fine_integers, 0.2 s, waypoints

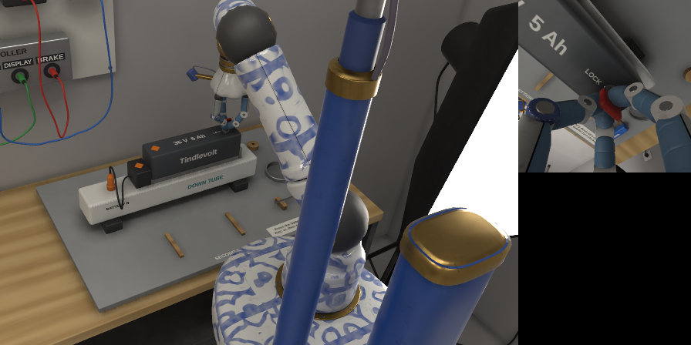R 536 -54 1027, -2 0 -100, 34 -94 -1, 0, tips 0 -6 143, 13 5 145, -3 2 144. Base. Camera -475 548 1797, 65 -46 -61, -50 -86 11
53560,-5368,102665,-30905,-5456,262,0,0,-605,14298,1265,472,14502,-348,225,14439,0,0,0

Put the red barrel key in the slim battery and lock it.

53797,-5129,102704,-30914,-4953,334,3266,0,-2856,14572,2096,1241,14611,-2252,1578,14706,-32,24,1
